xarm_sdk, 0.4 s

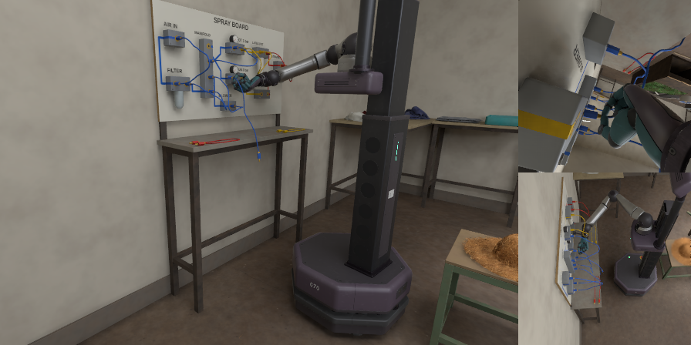R 570 246 1055, 20 87 45, -17 48 -86, 0, tips 16 36 107, 20 49 107, 7 45 63, -10 43 56, -22 42 51. Base. Camera -670 1207 996, 71 -66 -25, -67 -74 2
arm.set_servo_cartesian([570.1, 246.4, 1054.7, -62.4, 14.2, -5.8])
arm.set_gripper_position(0)
arm.move_thumb(16.3, 36.5, 107.1)
arm.move_index(19.6, 48.9, 106.8)
arm.move_middle(6.8, 44.9, 63.1)
arm.move_ring(-9.9, 43.0, 56.2)
arm.move_little(-21.6, 41.9, 51.3)
base.move(0.0, 0.0, 0.0)

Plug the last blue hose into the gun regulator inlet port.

arm.set_servo_cartesian([565.0, 232.6, 1047.5, -62.4, 14.2, -5.7])
arm.move_thumb(18.0, 42.6, 103.9)
arm.move_index(20.3, 44.7, 104.1)
arm.move_middle(6.8, 45.0, 63.3)
arm.move_ring(-10.0, 43.0, 56.0)
arm.move_little(-21.2, 41.9, 51.5)
base.move(0.1, 0.0, 0.0)
